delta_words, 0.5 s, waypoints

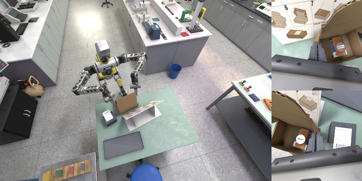R -228 1056 536, 46 79 -41, -60 -7 -80, 2. L -6 1055 654, 9 78 -61, -100 7 -5, 2. Base. Camera 1241, -1 83 55, 100 1 0

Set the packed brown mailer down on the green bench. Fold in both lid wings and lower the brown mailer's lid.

R right 6 down 18 away 34 tipnear 6 cw 28 tipright 11 open 1 L left 31 down 17 away 15 tipnear 13 ccw 28 tipleft 1 open 1 B500500500
